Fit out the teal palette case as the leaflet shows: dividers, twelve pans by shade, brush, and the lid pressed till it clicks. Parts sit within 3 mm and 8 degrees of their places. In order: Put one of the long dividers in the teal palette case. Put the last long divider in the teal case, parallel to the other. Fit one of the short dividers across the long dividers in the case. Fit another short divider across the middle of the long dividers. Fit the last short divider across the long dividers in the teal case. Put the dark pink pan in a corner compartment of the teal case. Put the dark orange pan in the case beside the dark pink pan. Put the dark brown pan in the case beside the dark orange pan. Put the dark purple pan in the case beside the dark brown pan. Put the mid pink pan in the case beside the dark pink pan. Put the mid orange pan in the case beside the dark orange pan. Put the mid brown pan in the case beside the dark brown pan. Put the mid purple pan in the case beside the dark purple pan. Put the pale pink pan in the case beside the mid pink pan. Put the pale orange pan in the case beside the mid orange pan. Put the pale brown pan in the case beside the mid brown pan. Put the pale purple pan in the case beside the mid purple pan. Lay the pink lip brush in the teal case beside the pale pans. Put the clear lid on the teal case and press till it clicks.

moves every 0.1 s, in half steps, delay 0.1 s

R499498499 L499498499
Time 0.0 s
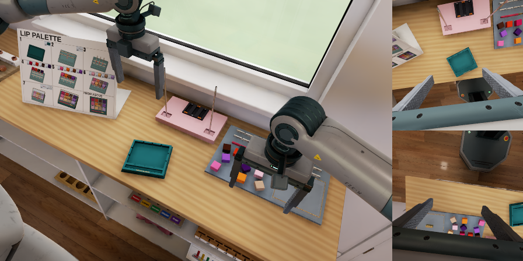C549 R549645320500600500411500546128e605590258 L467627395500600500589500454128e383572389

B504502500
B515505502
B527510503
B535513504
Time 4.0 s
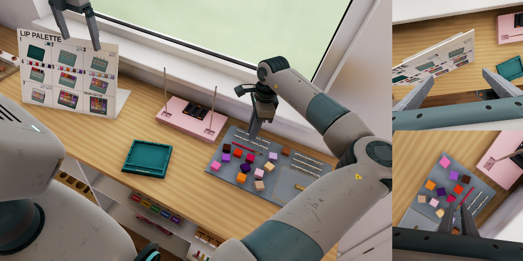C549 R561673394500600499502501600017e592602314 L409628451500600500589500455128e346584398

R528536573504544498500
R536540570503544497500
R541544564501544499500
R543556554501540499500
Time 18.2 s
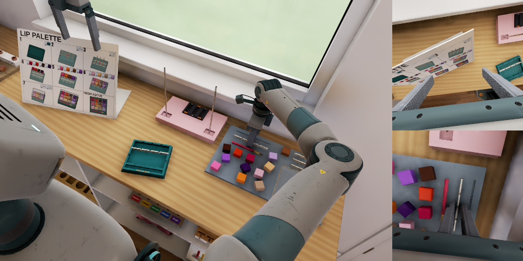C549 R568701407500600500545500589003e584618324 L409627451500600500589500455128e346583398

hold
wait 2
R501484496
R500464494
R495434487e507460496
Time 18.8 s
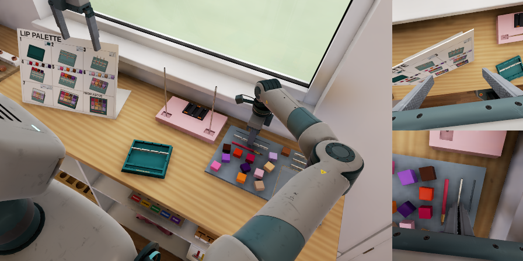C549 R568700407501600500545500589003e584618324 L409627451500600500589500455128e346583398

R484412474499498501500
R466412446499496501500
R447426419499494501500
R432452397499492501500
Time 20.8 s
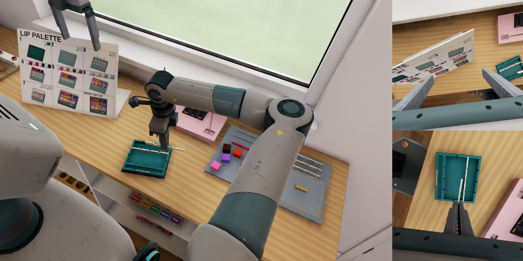C549 R479684384501600500519500598003e555607348 L409627451500600500589500455128e346583398

R419556492e433542533
R450558494500496503500e457546520
R474552495e478538509
R490534496
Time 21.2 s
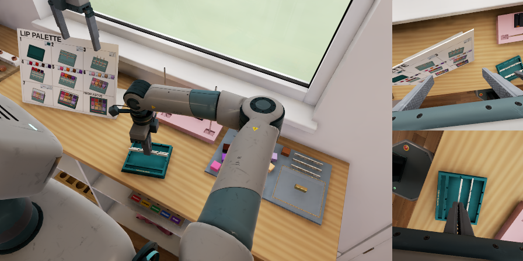C549 R469693383500600500516500599003e547613352 L409627451500600500589500455128e347583398

hold
hold
hold
hold
R501504496
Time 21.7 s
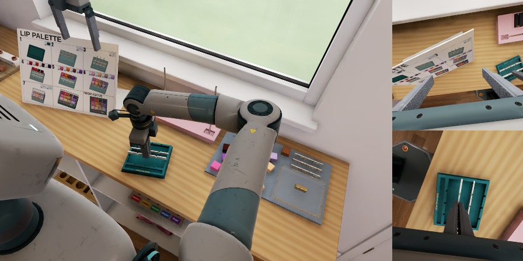C549 R468696383500600500515500599003e546615352 L409627451500600500589500455128e347583398

R501510496
R501514496
R503514497
R501512499
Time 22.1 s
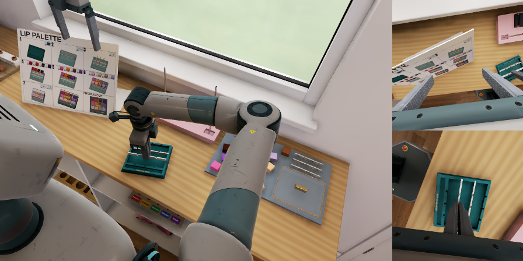C549 R468698383500600500515500599003e546616352 L409627451500600500589500455128e347583398

R501510499
hold
hold
hold
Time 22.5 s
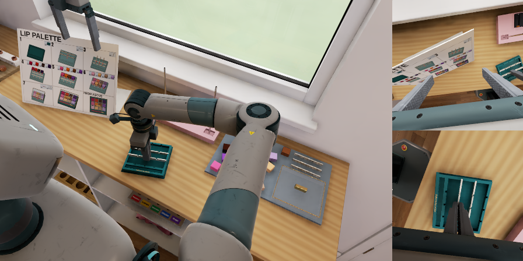C549 R468699383500600500515500599003e546617352 L409627451500600500589500455128e347583398

hold
R500502497
R500506497
R500510497
R500508497
R500506497
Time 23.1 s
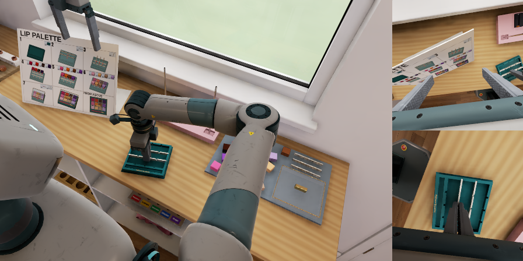C549 R468700383500600500515500599003e546618352 L409627451500600500589500455128e347583398

R501502499500498500515
hold
R503500497500500500500
hold
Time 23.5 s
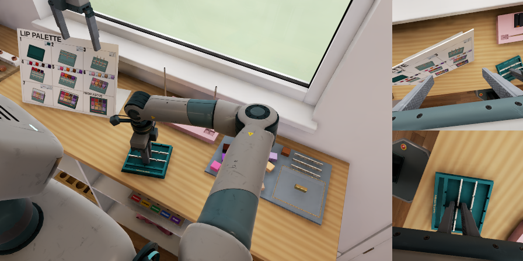C549 R468701383500600500515500599018e546618352 L409627451500600500589500455128e347583398

R500496497
R500482497
R503464497
R518436495
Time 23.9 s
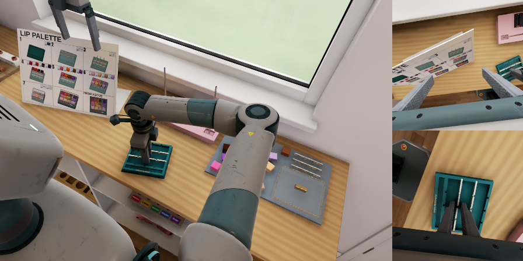C549 R468700383500600500515500599018e546618352 L409627451500600500589500455128e347583398

R541416495500502500500
R576416495500504500500
R607432491500506500500
R631458489500508500500
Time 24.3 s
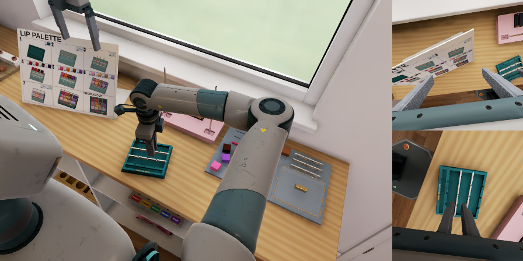C549 R479687382500600500517500599018e556609348 L409627451500600500589500455128e347583398

R640476489500508500500
R643488486500508500500
R644494482499508499500
R644496476499510499500
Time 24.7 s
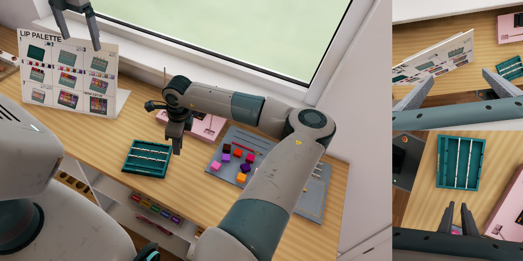C549 R502684381500600500521500598018e574607335 L409627451500600500589500455128e346583398

R643498471499510499500e589494411
R643498468500510500500
R642498466500508500500
R642498463500508500500
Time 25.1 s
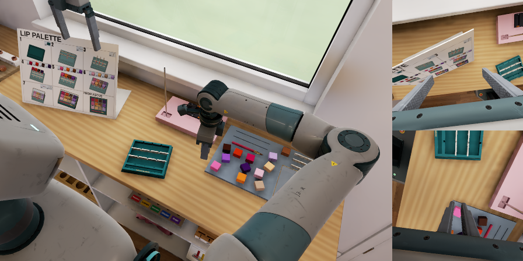C549 R526683376500600500527500596018e589606319 L409627451500600500589500455128e346583398

R640498462499508499500
R640500459499508499500
R640500456501508499500e554500399
R640500454501508499500e548500400
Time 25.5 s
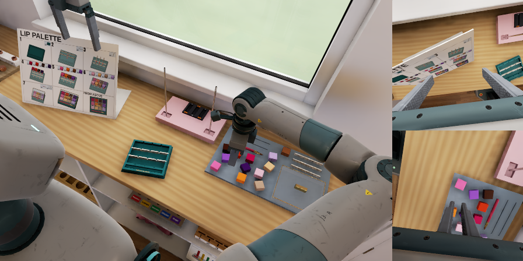C549 R546684371500600500530500595018e598607307 L409627451500600500589500455128e346583398

R639498455501508499500e541500404
R640498459500508500500e533500413
R642498463499510499500
R642500472499510499500
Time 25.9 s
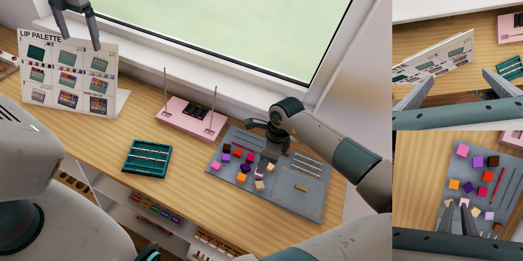C549 R570684364500600500535500594018e605607289 L409627451500600500589500455128e346583398

R642498480499508499500
R644498496501508499500
R642498513501508499500
R631500542501508499500
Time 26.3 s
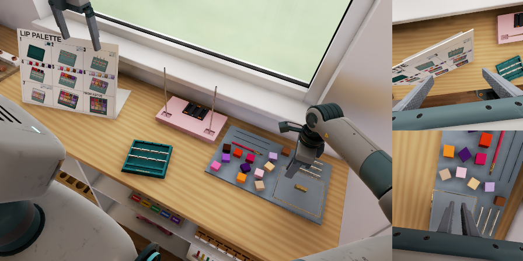C549 R597684363499600500540500592018e609608278 L409627451500600500589500455128e346583398

R617500569500508497500
R596504594500506497500e468506604
R579508605500506497500e455508620
R564524601e448516625
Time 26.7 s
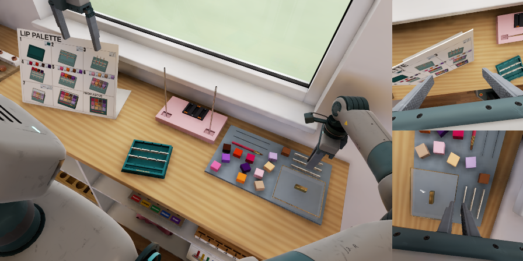C549 R613684374499600499544501590018e606609287 L409627451500600500589500455128e346583398

R551538586
R533546561503502497500
R518546533
R506532514
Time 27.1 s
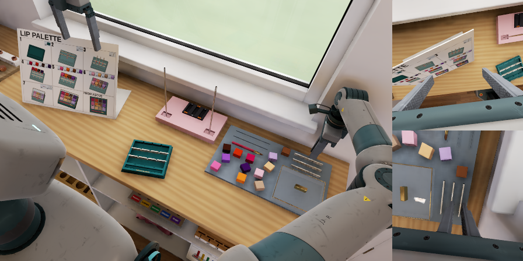C549 R622691388499600499545501589018e598613306 L409627451500600500589500455128e346583398

hold
hold
hold
hold
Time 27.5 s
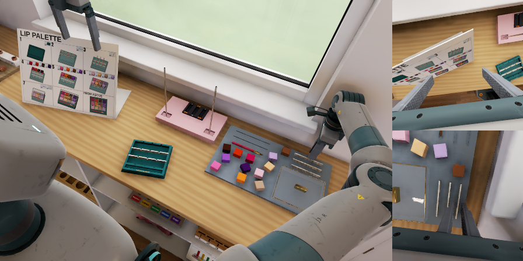C549 R622693388500600500545500589018e597614307 L409627451500600500589500455128e346583398

hold
hold
R499498499
hold
R497498500
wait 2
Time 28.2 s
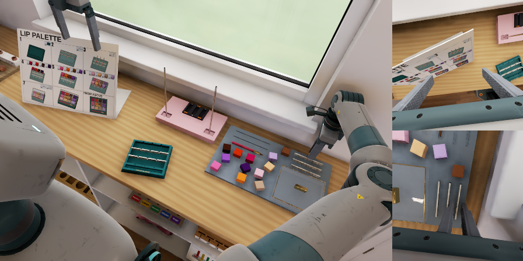C549 R622694389500600500545500589018e597614307 L409627451500600500589500455128e346583398

hold
R500508497
R499518499
R499528499
R499534499
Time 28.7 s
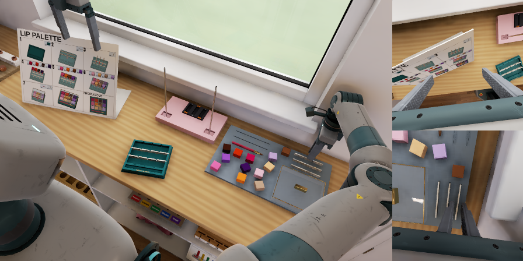C549 R622695389500600500545500589018e597615307 L409627451500600500589500455128e346583398

R499530499
R500524497
hold
R500504497
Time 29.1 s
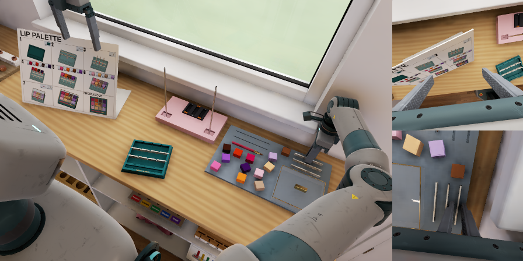C549 R621701389500600500545500589018e596618308 L409627451500600500589500455128e346583398

hold
R499498499500500500482
hold
hold
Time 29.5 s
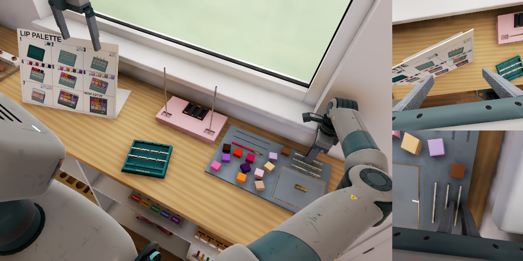C549 R622701389500600500545500589006e596618308 L409627451500600500589500455128e346583398

hold
R498498496
hold
hold
hold
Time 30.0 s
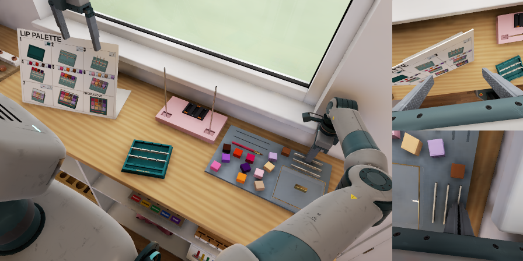C549 R621701389500600500545500589003e596618308 L409627451500600500589500455128e346583398

R500484497
R498466496
R493436487500502500500
R482416472500504500500
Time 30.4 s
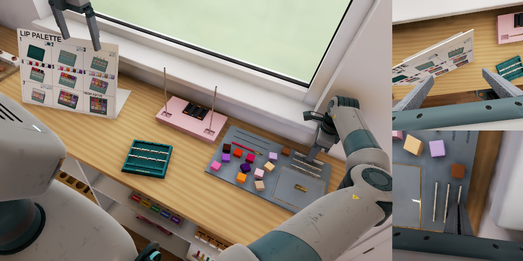C549 R621697389500600500546500589003e597616307 L409627451500600500589500455128e346583398

R464414444500508500500
R448426418500510500500
R435450397499514501500
R425470388499516501500
